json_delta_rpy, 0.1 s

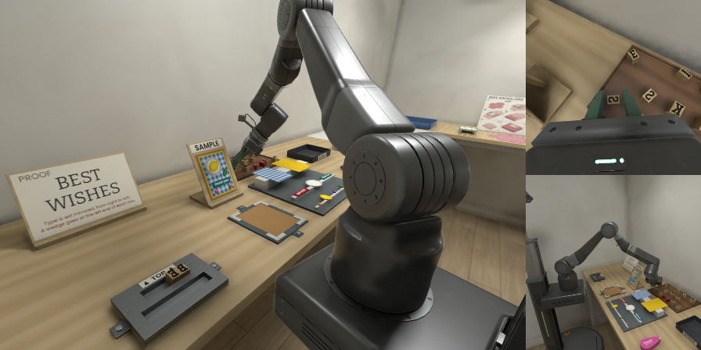R 710 -159 55, 42 49 -77, 76 -65 0, 33. Base. Camera -80 370 380, 71 -60 -37, -64 -77 4

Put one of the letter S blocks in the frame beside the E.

{"arm": {"position": {"x": -0.6, "y": 0.2, "z": -3.4}, "rotation": {"roll": 0.0, "pitch": 0.0, "yaw": -0.2}}}
